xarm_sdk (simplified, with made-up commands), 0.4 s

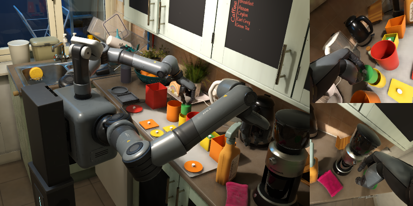R 401 -551 1215, 0 0 -100, 82 -57 0, 8, tips 17 29 123, 25 63 125, 6 44 75, -13 41 66. L 636 21 1064, 0 -1 -100, -74 68 -1, 1, tips 16 -34 123, 24 -57 124, 6 -45 63, -14 -43 57. Base. Camera -444 -1088 1826, 55 70 -45, 80 -60 4
right.set_servo_cartesian([401.4, -551.1, 1215.3, 180.0, -0.1, 55.4])
right.set_gripper_position(69)
right.move_thumb(17.1, 29.2, 123.3)
right.move_index(25.0, 63.3, 124.6)
right.move_middle(5.6, 43.5, 74.6)
right.move_ring(-13.2, 40.7, 66.4)
left.set_servo_cartesian([636.3, 21.5, 1063.5, -179.6, -0.2, -132.5])
left.set_gripper_position(8)
left.move_thumb(15.8, -33.7, 123.3)
left.move_index(24.4, -57.3, 124.4)
left.move_middle(5.6, -44.8, 63.5)
left.move_ring(-13.5, -42.5, 56.7)
base.move(0.0, 0.0, 0.0)

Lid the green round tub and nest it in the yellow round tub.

right.set_servo_cartesian([401.3, -551.1, 1215.4, 179.9, -0.2, 55.4])
right.set_gripper_position(67)
right.move_thumb(17.2, 29.1, 123.3)
right.move_index(24.9, 63.0, 124.6)
right.move_middle(5.6, 44.1, 74.1)
right.move_ring(-13.2, 40.7, 65.8)
left.set_servo_cartesian([634.7, 20.8, 1058.4, -179.6, -0.2, -132.5])
left.set_gripper_position(0)
left.move_thumb(20.2, -47.7, 119.2)
left.move_index(23.4, -44.1, 119.4)
left.move_middle(5.6, -44.8, 63.4)
left.move_ring(-13.4, -42.6, 56.6)
